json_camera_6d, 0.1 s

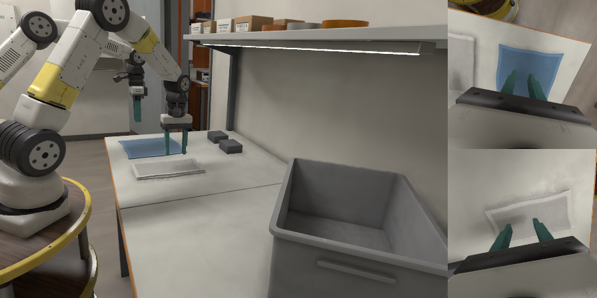R -187 9 1132, -8 95 32, -92 5 -38, 54. L -384 -137 1298, -6 94 33, -39 -33 86, 30. Camera 473, 6 -94 -33
{"right": {"position": [-0.187, 0.009, 1.132], "rotation": [0.378, 0.322, -0.868, -0.923, 0.055, -0.382], "gripper": 0.054}, "left": {"position": [-0.384, -0.137, 1.298], "rotation": [-0.918, 0.078, -0.388, -0.391, -0.327, 0.860], "gripper": 0.030}}

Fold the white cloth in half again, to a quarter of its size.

{"right": {"position": [-0.206, 0.035, 1.137], "rotation": [0.381, 0.323, -0.866, -0.922, 0.071, -0.379], "gripper": 0.054}, "left": {"position": [-0.383, -0.137, 1.298], "rotation": [-0.919, 0.078, -0.388, -0.391, -0.327, 0.860], "gripper": 0.030}}
